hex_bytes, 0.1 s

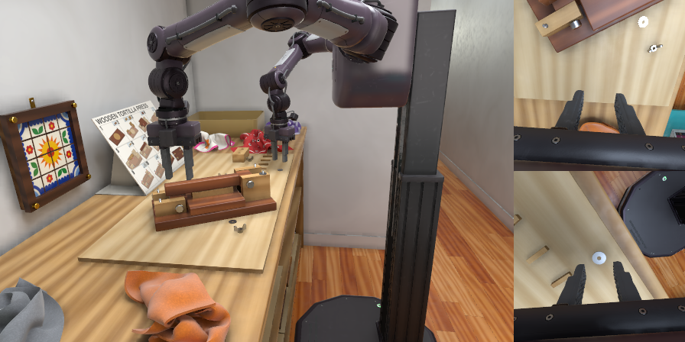R 71 398 1312, 0 100 0, 77 0 -64, 35. L -193 271 796, 0 100 0, 98 0 -20, 40. Base. Camera 1279, -1 32 95, 100 4 0

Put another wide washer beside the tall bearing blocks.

8027FF8A9800800800AD8800800800800800800A2E800800800
